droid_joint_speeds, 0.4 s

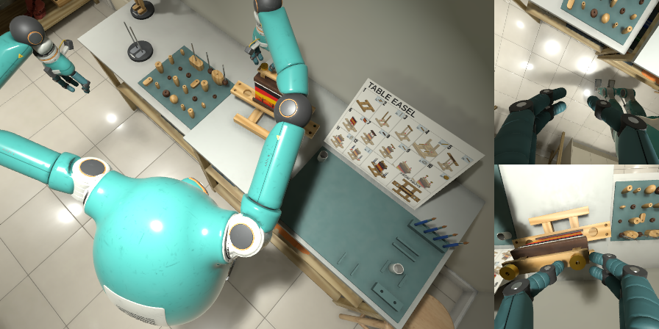R joints 135 38 -93 44 -65 100 148, 622 -103 299, 1 0 -100, 39 92 0, 36, tips 0 -27 145, 12 26 147, -12 26 146. L joints 80 121 -35 110 -59 104 -67, 341 441 302, 0 0 -100, 0 -100 0, 30, tips 0 25 146, 12 -23 147, -12 -23 147. Torso joints 416. Base. Camera -25 -278 1102, 33 13 -93, 32 -95 -2

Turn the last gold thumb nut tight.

[-0.07, -0.04, 0.20, -0.08, -0.17, 0.09, -2.22, 0.71, 0.000, 0.000, 0.000, 0.000, 0.000, 0.000, 0.000, 0.000, 0.000, 0.00, 0.00, 0.00, 0.00, 0.00, 0.00, 0.00, 0.76, 0.000, 0.000, 0.000, 0.000, 0.000, 0.000, 0.000, 0.000, 0.000, 0.000, 0.000, 0.000, 0.000]
